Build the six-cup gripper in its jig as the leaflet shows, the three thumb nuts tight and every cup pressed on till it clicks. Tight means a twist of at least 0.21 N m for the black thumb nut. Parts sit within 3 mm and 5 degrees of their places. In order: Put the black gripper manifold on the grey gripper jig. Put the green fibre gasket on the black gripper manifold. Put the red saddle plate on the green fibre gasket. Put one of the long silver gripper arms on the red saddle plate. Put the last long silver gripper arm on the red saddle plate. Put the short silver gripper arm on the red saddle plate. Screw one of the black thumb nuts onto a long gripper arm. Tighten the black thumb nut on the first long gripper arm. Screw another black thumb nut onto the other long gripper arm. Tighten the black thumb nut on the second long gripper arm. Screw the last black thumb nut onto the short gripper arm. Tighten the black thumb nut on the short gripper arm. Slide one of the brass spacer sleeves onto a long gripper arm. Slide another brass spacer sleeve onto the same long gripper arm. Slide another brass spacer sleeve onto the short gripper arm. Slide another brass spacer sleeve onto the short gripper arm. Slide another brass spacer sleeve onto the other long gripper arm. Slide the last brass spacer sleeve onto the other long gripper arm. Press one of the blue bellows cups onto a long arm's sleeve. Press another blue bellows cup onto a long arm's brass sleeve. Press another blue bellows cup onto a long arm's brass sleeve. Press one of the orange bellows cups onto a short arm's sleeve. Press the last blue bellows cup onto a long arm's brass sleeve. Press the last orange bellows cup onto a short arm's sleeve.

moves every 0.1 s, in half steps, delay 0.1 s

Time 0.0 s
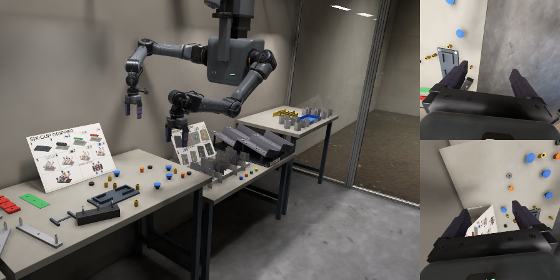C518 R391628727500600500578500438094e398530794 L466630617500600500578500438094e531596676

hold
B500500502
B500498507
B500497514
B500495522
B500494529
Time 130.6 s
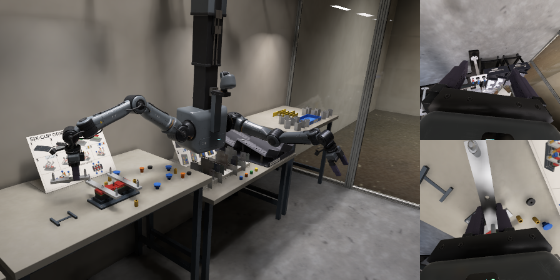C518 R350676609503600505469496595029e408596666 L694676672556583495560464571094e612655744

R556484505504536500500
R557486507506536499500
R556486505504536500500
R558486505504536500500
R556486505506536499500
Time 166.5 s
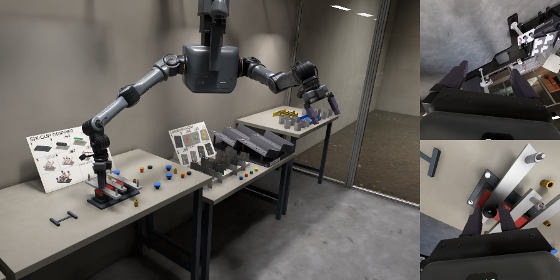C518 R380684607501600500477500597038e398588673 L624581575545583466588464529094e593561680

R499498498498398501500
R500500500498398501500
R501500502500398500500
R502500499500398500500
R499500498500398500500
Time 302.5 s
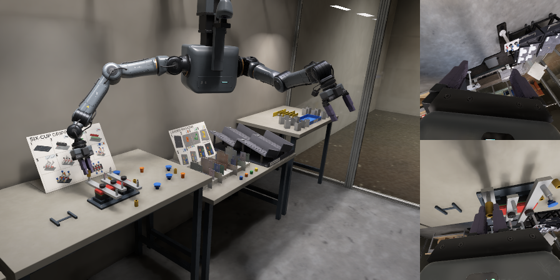C518 R358677623537587469563501578017e372561690 L649581595550583473583464542094e603560694

R500518500
R500526500
R500526500
R500520500
R500512500501500502500
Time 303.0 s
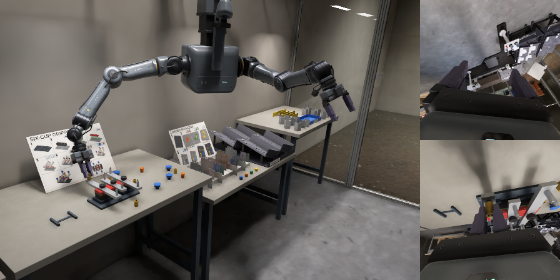C518 R358682623538587469562501578017e374567689 L649581595550583473583464542094e603560694

hold
hold
R500500500500500500519
hold
hold
hold
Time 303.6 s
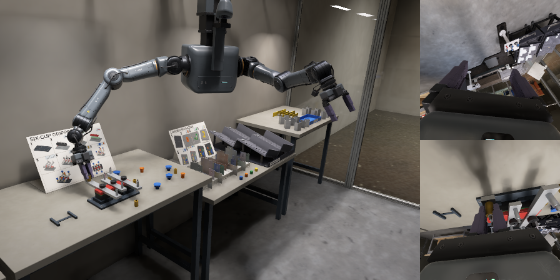C518 R358683623537588470562501578017e374568689 L649581595550583473583464542094e603560694

hold
hold
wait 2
R504472503503504501500
R514448502508508503500
R538450488513512507500
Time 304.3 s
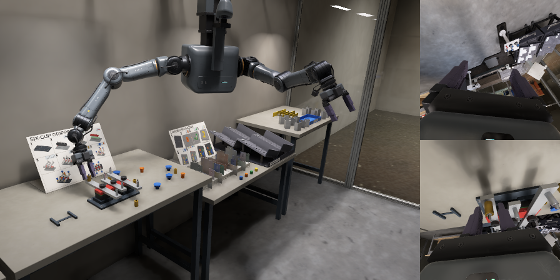C518 R359679623536588470564500577036e372560690 L649581595550583473583464542094e603560694

R571466476517516507500
R586476471518516509500
R585480469519516511500
R585480469519518511500
R587482468516518510500
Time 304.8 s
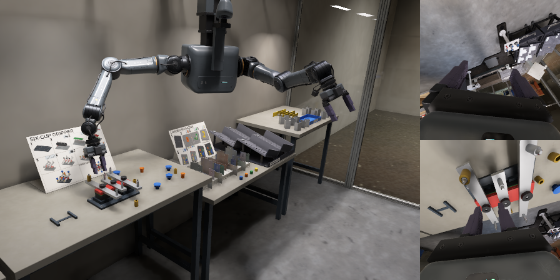C518 R377671617525594479574495567036e372555688 L649581595550583473583464542094e603560694

R586482466516520510500
R586484466517520512500
R588488465515518513500e537552453
R589496467515518513500
R582514468513520513500
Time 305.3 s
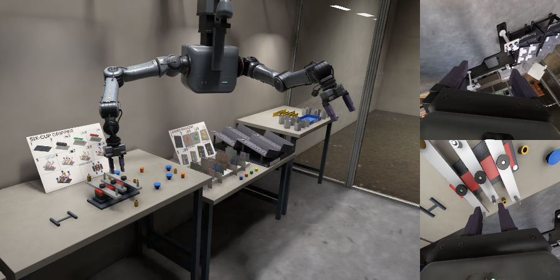C518 R401667608512599490586495551036e378566680 L649581595550583473583464542094e603561694

R577536471513518512500
R563560478510514511500
R546578484506510508500
R525588492504506504500
R512588496
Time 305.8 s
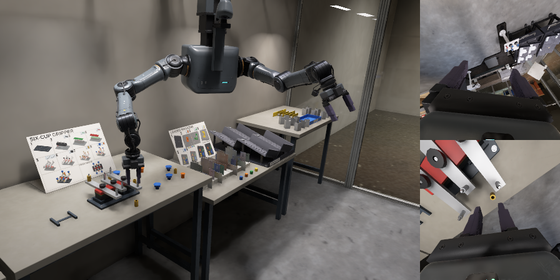C518 R420681601501600500593500537036e400585664 L649581595550583473583464542094e603561694

R504576498
R500560500
R497532499
hold
hold
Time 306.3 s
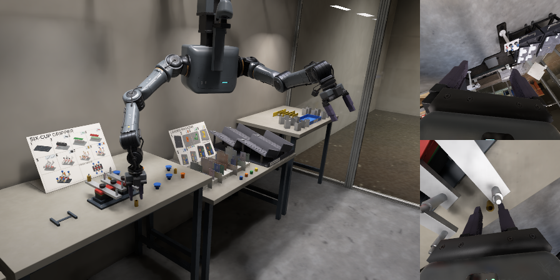C518 R421696600500600500593500537036e407591662 L649581595550583473583464542094e603561694

R500500500
hold
hold
R500508500
R503518501
R504522503
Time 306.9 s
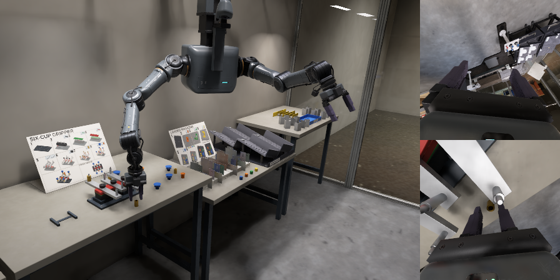C518 R421697600500600500593500537036e407591663 L649581595550583473583464542094e603561694

R503522501
R500518500
R500512500
hold
hold
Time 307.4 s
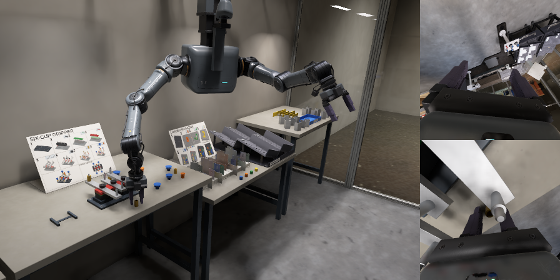C518 R421702601500600500593500537036e411593662 L649581595550583473583464542094e603561694

R499500498
hold
hold
R500488500500502500500
R500476500
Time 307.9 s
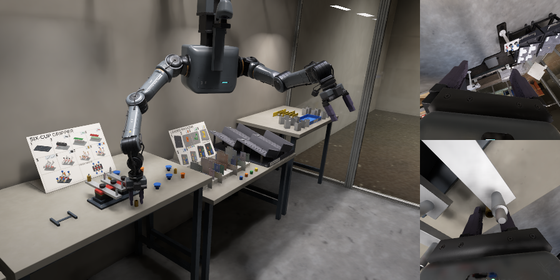C518 R421702600500600500593500536036e410593662 L649581595550583473583464542094e603561694

R498472501
R501474502
R500484500
hold
R500500500
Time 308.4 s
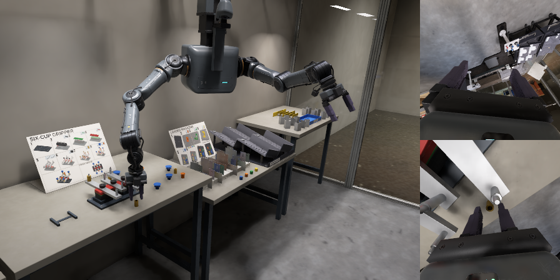C518 R421696600500600500593500536036e407591663 L649581595550583473583464542094e603561694

hold
R500500500500498500500
R500496500500490500500
R500492500500480500500
R499492498500474500500
R500494500500474500500
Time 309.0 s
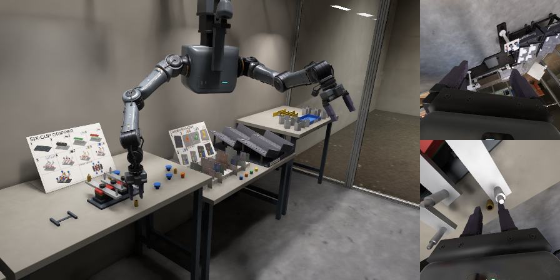C518 R421695600500600500589500546036e406590663 L649581595550583473583464542094e603561694

R502502499500478500500
R500512500500482500500
R500510500500490500500
hold
hold
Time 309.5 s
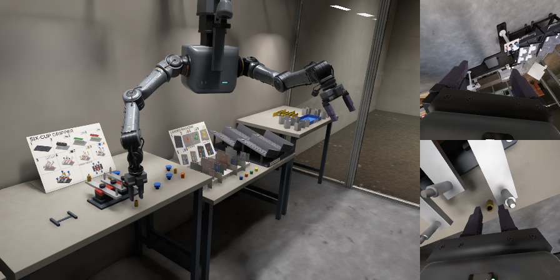C518 R421696600500600500581500559036e407590662 L649581595550583473583464542094e603561694

R500510500
R500520500
R501524502
R500522500
R500516500
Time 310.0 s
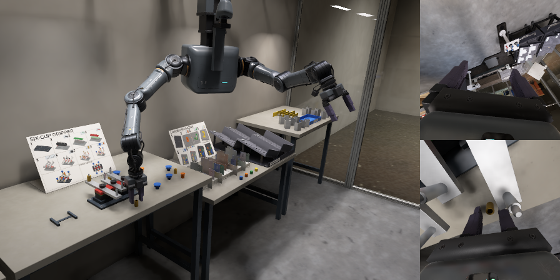C518 R421700600500600500581500559036e409592662 L649581595550583473583464542094e603561694

R500510500
R500506500
hold
hold
hold
R497500499500498500464
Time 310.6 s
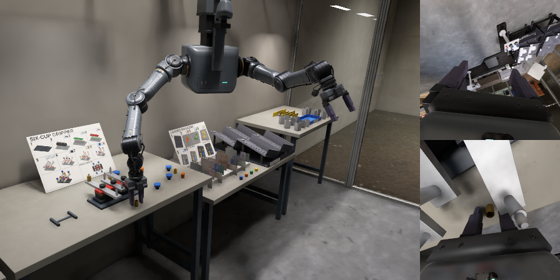C518 R421703600500600500581500559036e411593661 L649581595550583473583464542094e603561694

hold
hold
hold
hold
hold
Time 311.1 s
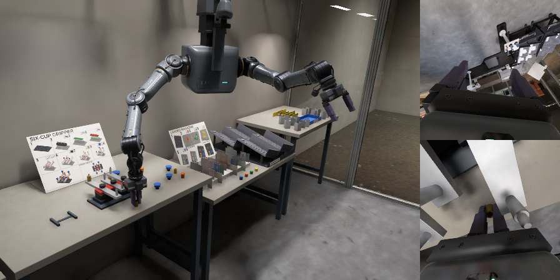C518 R421703600500600500580500560017e411593661 L649581595550583473583464542094e603561694

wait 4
R500466500
R497430499498498501500
R485410492495490503500
R477408489495484503500e447446511
R469418482491476504500
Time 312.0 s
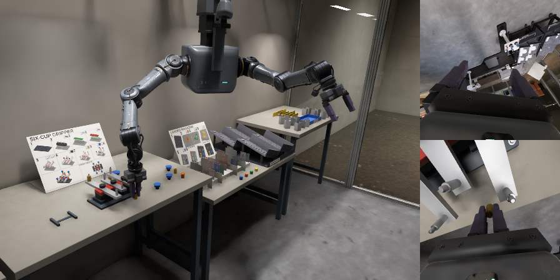C518 R420690600499600498578502562017e402587664 L649581595549583473583464542094e603561694

R461436479490470507500
R456456479489468510500
R455470478489468510500
R456478479489470510500
R461482479489470510500
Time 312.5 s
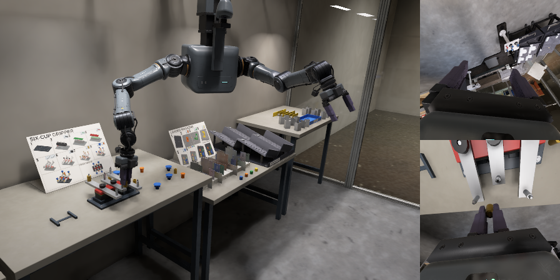C518 R409674594494599488558514581017e392576667 L649581595550583473583464542094e603560694

R465494484491474509500
R473502487492482506500
R487504493496490504500
R496502497
hold
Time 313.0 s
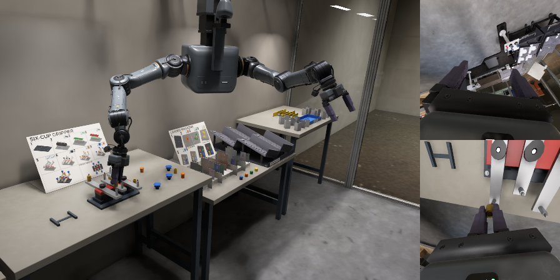C518 R401672590490597479539524589017e388573670 L649581595549583473583464542094e603560694

hold
R503504501
R507508501
R505512502501500497500
R503516501
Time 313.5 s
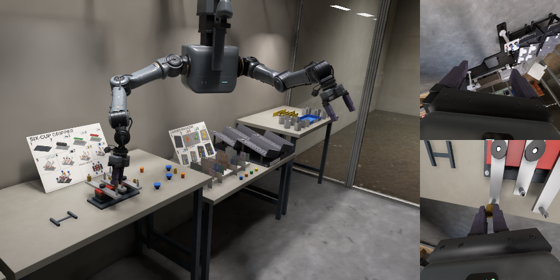C518 R401673590490597478539524589017e389574669 L649581595550583473583464542094e603560694

R500516500
R500514500502500499500
R496510497513500496500
R497506495524500490500
R501502497519500493500
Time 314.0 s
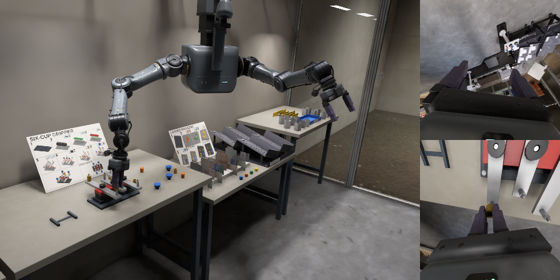C518 R401677590493598483539518590017e392577667 L649582595550583473583464542094e603560694

hold
hold
hold
R499508498511500495500
R499516498518500491500
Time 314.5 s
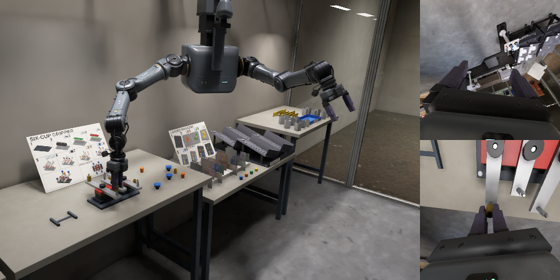C518 R402678590496600491540509591017e398578662 L649581595550583473583464542094e603560694

R501520497513502496500
R500526500
R500522500
R499512498
R499504498
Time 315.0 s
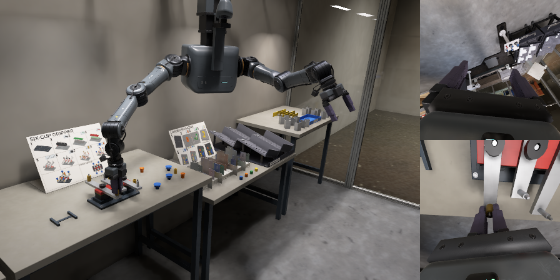C518 R401683590500600501540499591017e413581654 L649581595550583473583464542094e603560694

hold
hold
R500500500
hold
hold
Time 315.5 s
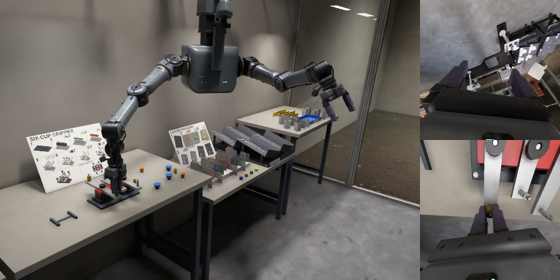C518 R401683590500600501540499591017e414582654 L649581595550583473583464542094e603560694

hold
R500500500500500500519
hold
hold
hold
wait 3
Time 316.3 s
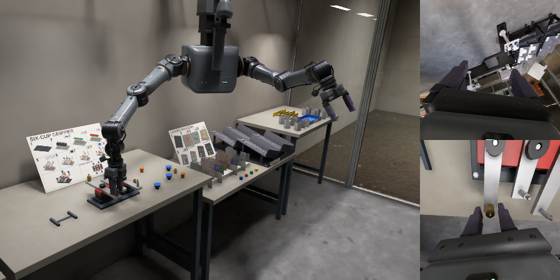C518 R401683590500600501540499591036e414582654 L649581595550583473583464542094e603560694

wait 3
R500468504
R496436513
R478426536500504500500
R474434560499506498500
R469454580500508500500
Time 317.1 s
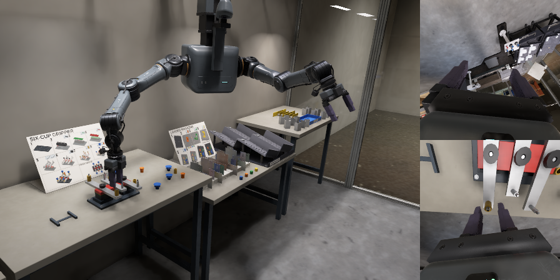C518 R400672593500600500541500591036e399576661 L649581594549583473583464542094e603560694

R462474590502508499500
R461492597501510497500
R461502600499510498500
R461510600500510500500
R460514598502510499500
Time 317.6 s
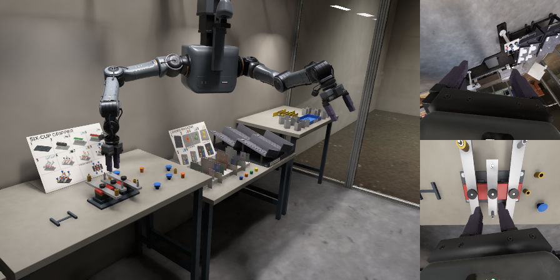C518 R390666618500600500549500587036e377562682 L649581595549583473583464542094e603560694

R461516597502508499500
R461516597499508498500
R461520597499510498500
R461524596500510500500
R464536589500508500500
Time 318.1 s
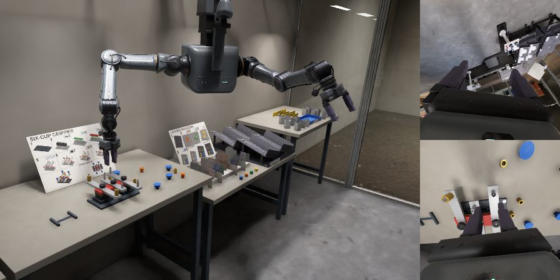C518 R378672648500600500558500582036e370542694 L649581595549583473583464542094e603560694

R468552579500508500500
R475572562500506500500
R484584544500504500500
R490580525
R496564511
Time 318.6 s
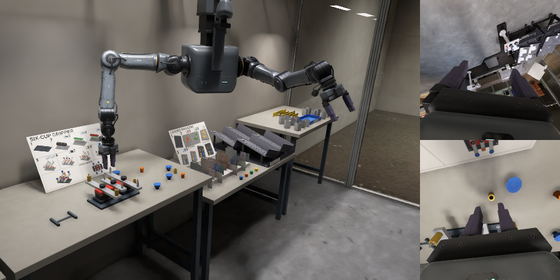C518 R371687665500600500562500578036e370547693 L649581595549583473583464542094e603560694

R499538503
hold
R499500498
hold
hold
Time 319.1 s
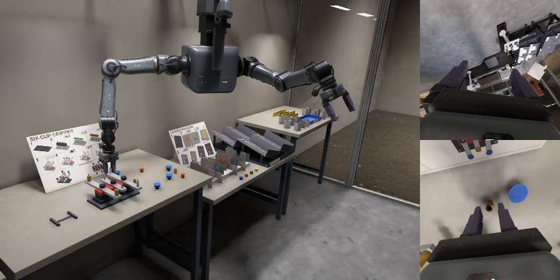C518 R370696666500600500562500578036e371555691 L649581595550583473583464542094e603560694

R501508497
R501516497500502500500
R501522497
R500522500
R500518500
